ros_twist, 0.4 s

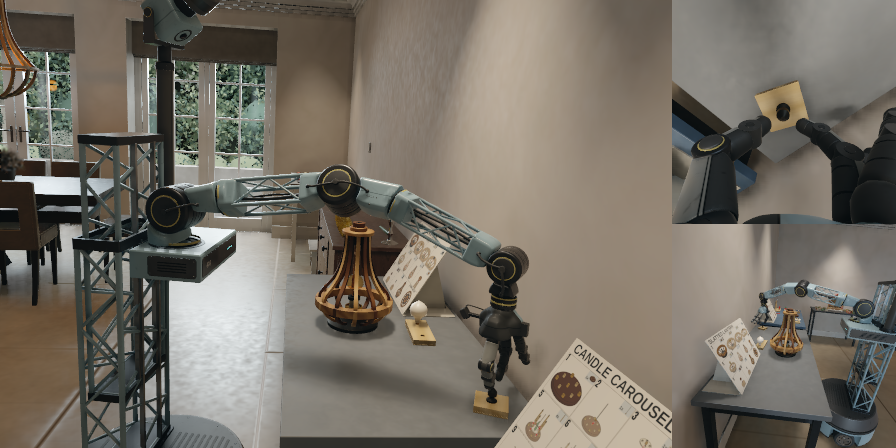R 956 -257 84, 0 -1 -100, 56 83 0, 33, tips 0 -29 175, 30 125 157, 0 27 178, -30 122 159. Base. Camera 655 -1475 674, -8 98 -20, 99 10 5

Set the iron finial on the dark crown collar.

twist: {linear: {x: -0.002, y: -0.002, z: -0.068}, angular: {x: 0.00, y: 0.00, z: 0.00}}
gripper: {position: 0.033}
thumb: {thumb_x: 0.000, thumb_y: 0.000, thumb_z: 0.000}
index: {index_x: 0.000, index_y: 0.000, index_z: 0.000}
middle: {middle_x: 0.000, middle_y: 0.000, middle_z: 0.000}
ring: {ring_x: 0.000, ring_y: 0.000, ring_z: 0.000}
cmd_vel: {linear: {x: 0.000, y: 0.000}, angular: {z: 0.000}}
